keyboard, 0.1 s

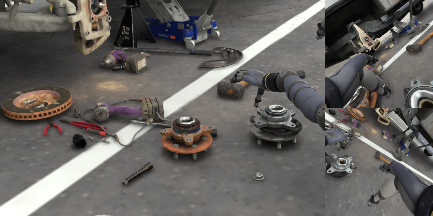R 581 489 1611, 0 100 0, -68 0 73, 96, tips 15 -12 123, 21 106 124, 4 106 125, -13 107 122, -28 104 102. L 274 665 1584, -33 82 47, 47 57 -68, 96, tips 15 12 123, 21 -106 124, 4 -106 125, -13 -107 122, -28 -104 102. Camera 853, -2 41 91, 100 5 0

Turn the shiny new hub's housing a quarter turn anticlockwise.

L> a1 f6
